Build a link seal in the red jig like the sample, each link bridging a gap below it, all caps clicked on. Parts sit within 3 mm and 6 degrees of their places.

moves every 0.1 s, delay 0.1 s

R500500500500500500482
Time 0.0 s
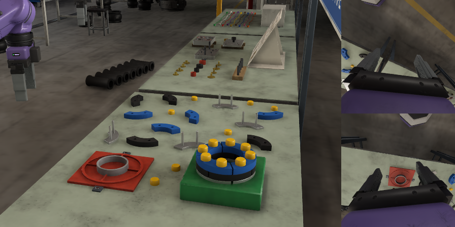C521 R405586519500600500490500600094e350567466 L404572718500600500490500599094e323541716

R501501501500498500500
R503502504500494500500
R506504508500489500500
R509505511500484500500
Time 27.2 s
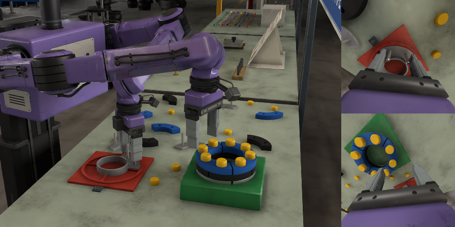C521 R520606488500600500439500421076e435559476 L472635527500600500551500414064e504553600

R448497481 L498471501500501499500
R439497479 L495472509500505499500
R434497478 L493476518500510500512
R432497478 L488484531500515500500
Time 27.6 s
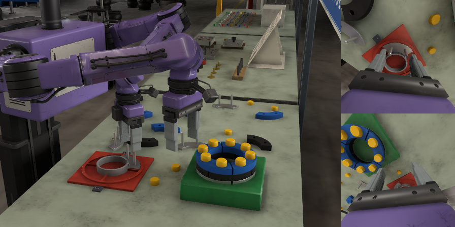C521 R503605481501600500439500421076e419559463 L471626528501600500549499413064e503548604

R432497477 L484490541500519500500
R432497477 L481495548500522500500
R432497477 L479498551501523500500
R432497477 L479500552501523500500
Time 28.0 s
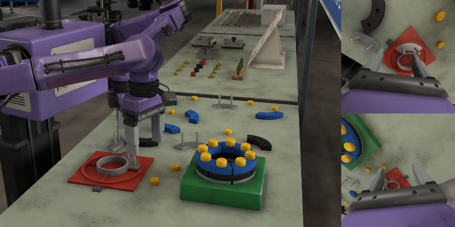C521 R481604474501600500439500421076e397560455 L466622541500600499529499404076e506545613

R432497477 L479503552501523500500
R432497477 L481507548501522500500
R432497477 L483510542501520500500
R433497477 L488512530501515500500
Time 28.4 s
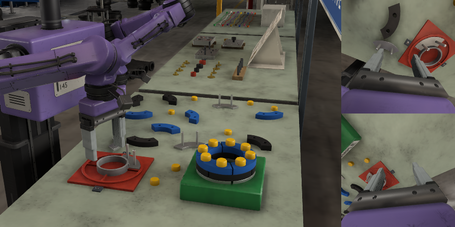C521 R462604467501600500439500421076e380563453 L460623556501600499507499400076e507543621

R433498477 L493512518501510500500
R435498477 L497509508
R439498479
R450498483 L499502501500501500500
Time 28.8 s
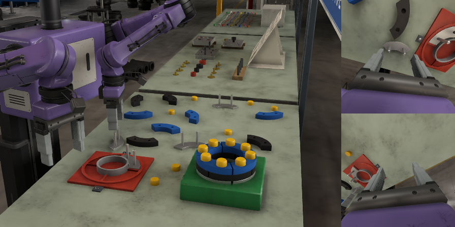C521 R437603458501600500439501421076e354572459 L457627564501600500492500400076e508544624

R462498487
R478499492
R489499496
hold
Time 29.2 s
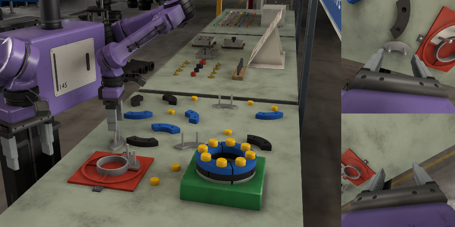C521 R426602454501600500439501421076e347575463 L457627564501600500492500400076e508544624

hold
R500500500
hold
L501503501
L501510502500499501500
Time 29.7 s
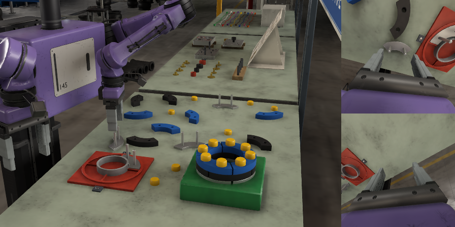C521 R425602454500600500439500421076e346576463 L457628564501600500492500400076e508544624

L501517502
L501523502
L500523501
L500518500
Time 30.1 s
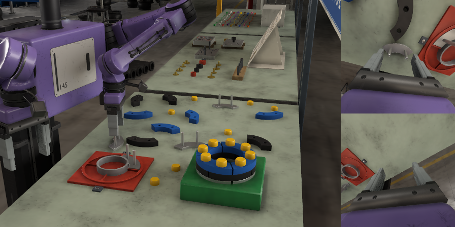C521 R425602454500600500439500421076e346576463 L457634564500600500493500400076e509548622

L500511500
L500505500
hold
hold
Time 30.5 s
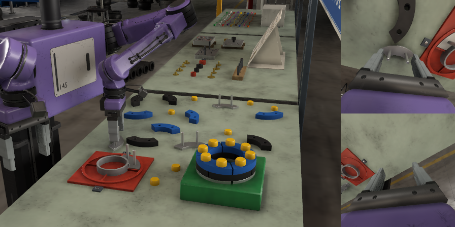C521 R425602454500600500439500421076e346576463 L457637564500600500493500400076e510549621

L500500500500500500460
L500500500501500500460
L500500500501500500460
L500500500500500500490
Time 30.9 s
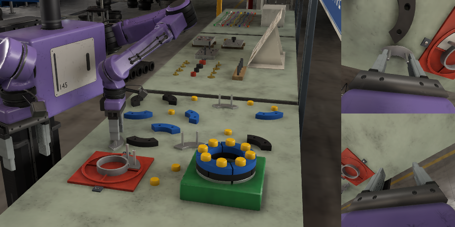C521 R425602454500600500439500421076e346576463 L457637564500600500493500400054e510549621

L500500500500500500490
L500500500500500500490
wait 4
L500495500
L500490500
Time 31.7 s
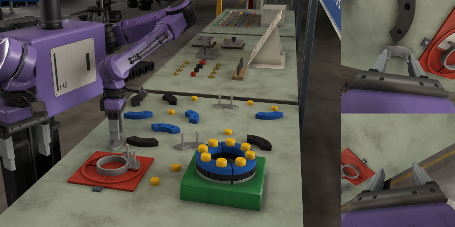C521 R425602454500600500439500421076e346576463 L457637564500600500493500400054e510549621

L500482500
L500477500500501500500
L501472499500504500500
L501469495500509500500
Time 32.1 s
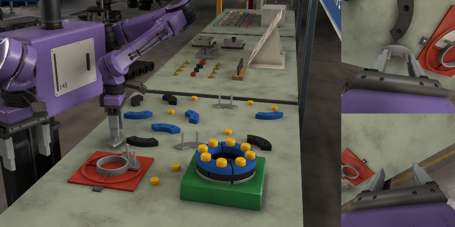C521 R425602454500600500439500421076e346576463 L457631564500600500492500400054e509546623

L503466484500515500500
L504466471500520500500
L507470458500522500500
L508477450500524500500
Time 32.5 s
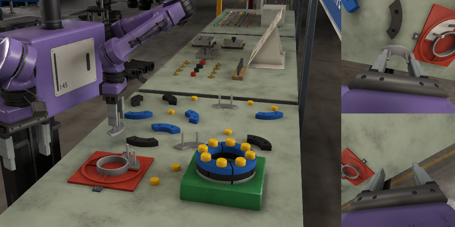C521 R425602454500600500439500421076e346576463 L458622560500600500479500402054e507542623

L509485445499524500500
L509491443499524500500
L509495443499524500500
L509498443499524500500
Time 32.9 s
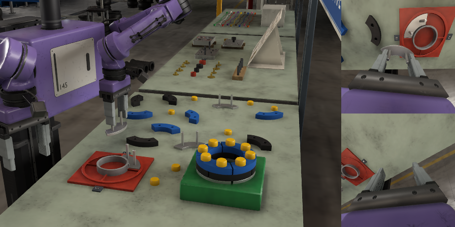C521 R425602454500600500439500421076e346576463 L461616541500600501450500413054e502541609

L510500443499525499500
L510502442499525499500
L510504443499525499500
L509509445499523500500
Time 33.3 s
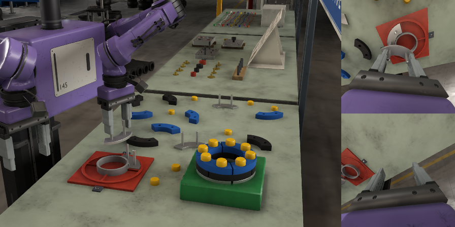C521 R425602454500600500439500421076e346576463 L464615524500600501430501428054e498542598

L507520457499519500500
L505530471499514500500
L503532486
L502526494
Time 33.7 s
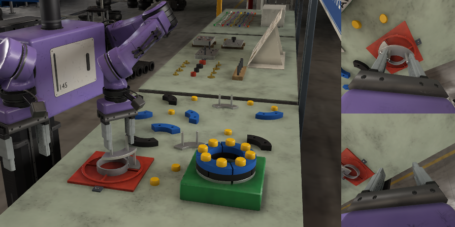C521 R425602454500600500439500421076e346576463 L467622508500600501415500447054e492550586

L502515499
hold
L500502501
hold
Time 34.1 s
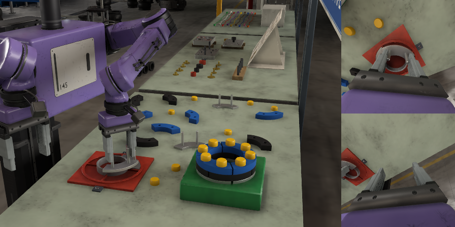C521 R425602454500600500439500421076e346576463 L467628507500600500414500449054e492552585

hold
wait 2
L500500500
L499502500500499500500
L499504500
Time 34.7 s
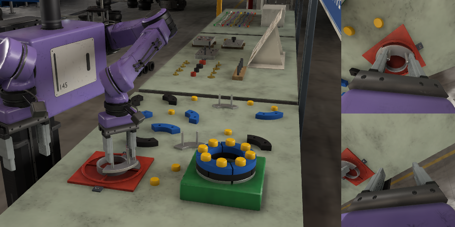C521 R425602454500600500439500421076e346576463 L467628507500600500414500449054e492552585

L499506500
L500506500
L500506500
L500506500
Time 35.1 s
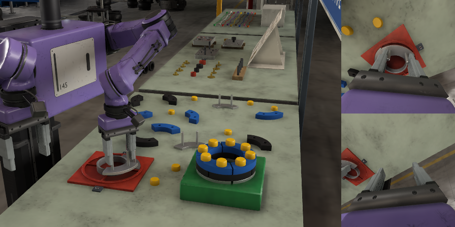C521 R425602454500600500439500421076e346576463 L467630507500600500415500448054e492554584

L500506500
L500507500
L500507500
L500507501
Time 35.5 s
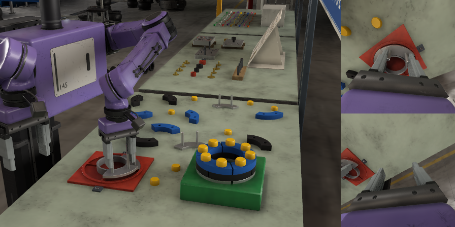C521 R425602454500600500439500421076e346576463 L467632507500600500415500448054e492555584

L500506501
L500505501
hold
hold
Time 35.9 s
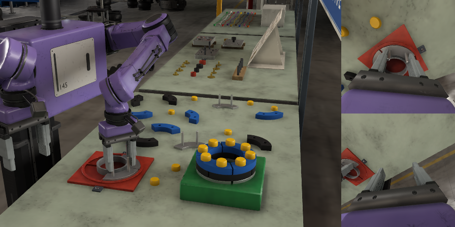C521 R425602454500600500439500421076e346576463 L467635507500600500415500448054e492556584

hold
L500500500500499500510
hold
hold
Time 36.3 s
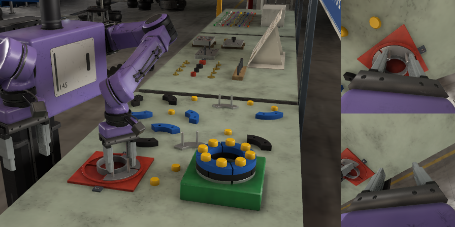C521 R425602454500600500439500421076e346576463 L467635507500600500415500447064e492556584

hold
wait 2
L500494500
L500487500
L500478500
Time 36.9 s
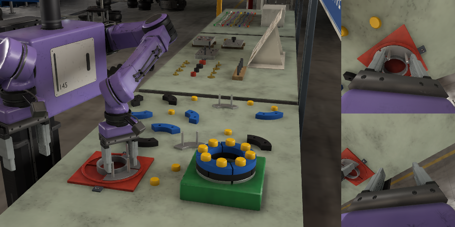C521 R425602454500600500439500421076e346576463 L467633507500600500415500447064e492555584

L501473502500501500500e498482505
L508474509500502500500
L516479518500504500512
L529485530500506500500
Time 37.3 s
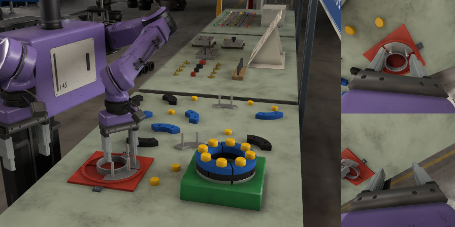C521 R425602454500600500439500421076e346576463 L468626508500600500414500448065e492551585

L537490540501507500500
L544494547501508500500
L546497549501508500500
L547498550500509500500
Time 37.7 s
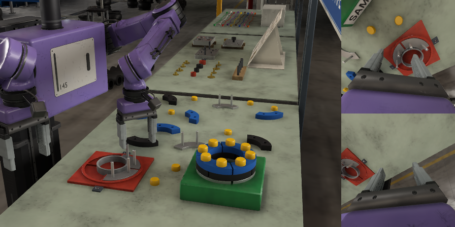C521 R425602454500600500439500421076e346576463 L480623521500600500410500455076e499547597

L547499550500509500500
L547500551501509500500
L547501551501509500500
L547503550501509500500
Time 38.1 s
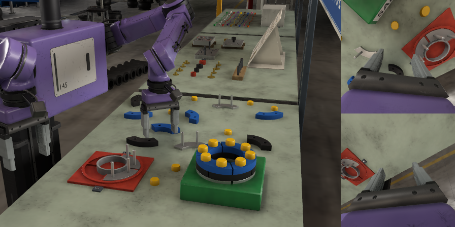C521 R425602454500600500439500421076e346576463 L495622537500600500406500465076e507545615

L546505549501509500500
L543507546501508500500
L538509541501507500500
L527511530500505500500
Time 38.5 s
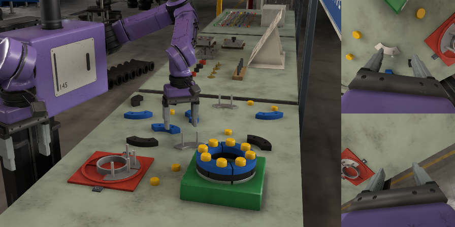C521 R425602454500600500439500421076e346576463 L511624555500600500403500475076e510546635

L517512519500504500500
L508509509
hold
L501501501
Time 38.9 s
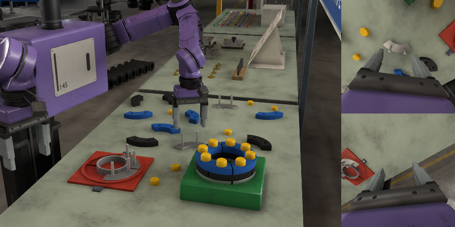C521 R425602454500600500439500421076e346576463 L516627560500600500402500479076e510548640

hold
hold
L501506500
L501514499501501499500
L501522500
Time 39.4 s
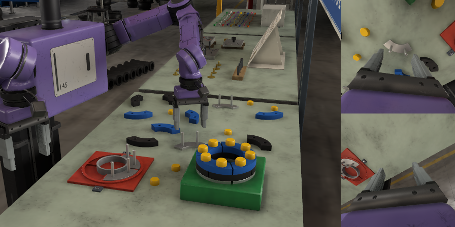C521 R425602454500600500439500421076e346576463 L516629560500600500402500479076e510548639

L501524500
L501521500500500500500
L500515500
hold
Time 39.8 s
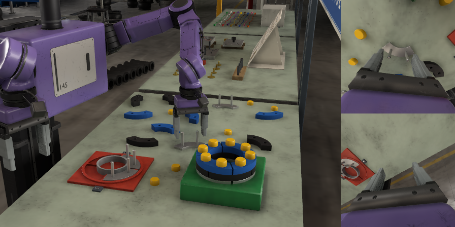C521 R425602454500600500439500421076e346576463 L516635560500600501402501479076e511551638

hold
L500501500
L500500500500500500460
L500500500500500500460
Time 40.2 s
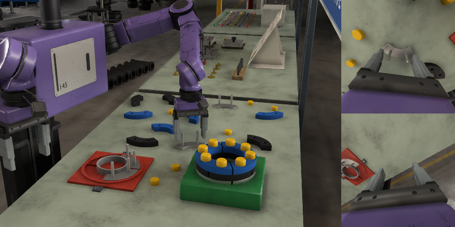C521 R425602454500600500439500421076e346576463 L516637560500600501402500479062e512552637

L500500500500500500460
L500500500500500500490
L500500500500500500490
L500500500500500500490
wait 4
L499490500
L498479499499499500500
L490462496499496500500
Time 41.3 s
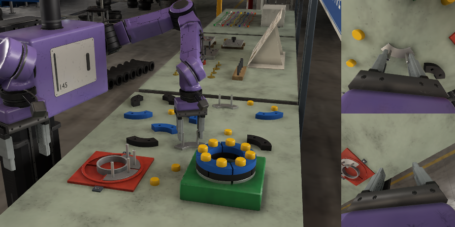C521 R425602454500600500439500421076e346576463 L516636560500600501402500479054e511551638

L478452491499494500500
L463452485500492500500
L449460479500492500500
L440472475500491500500
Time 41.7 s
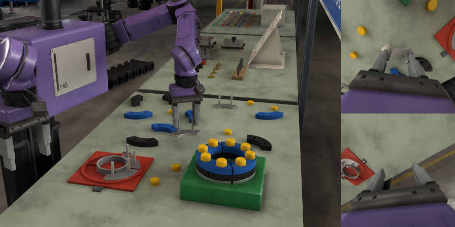C521 R425602454500600500439500421076e346576463 L509622556500600500404500472054e509544636

L435482473500491501500
L433490472500491501500
L431495472500491501500
L431499471500491500500
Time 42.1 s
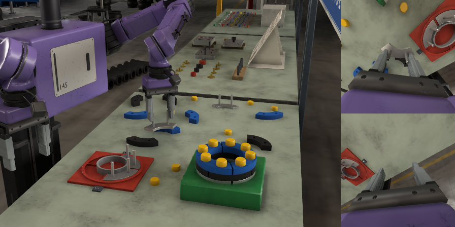C521 R425602454500600500439500421076e346576463 L490616548500600500407500464054e507540628

L431501471500491500500
L431504471500491500500
L433508472499492501500
L445519478499493501500
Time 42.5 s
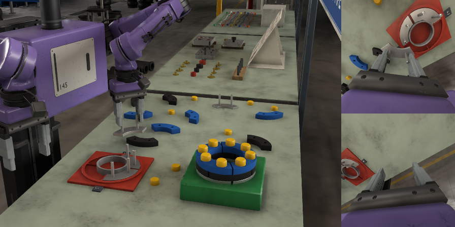C521 R425602454500600500439500421076e347576463 L468616539501600501411501455054e503539611

L461529484499495501500
L479532491
L492527496e497511486
L498517499
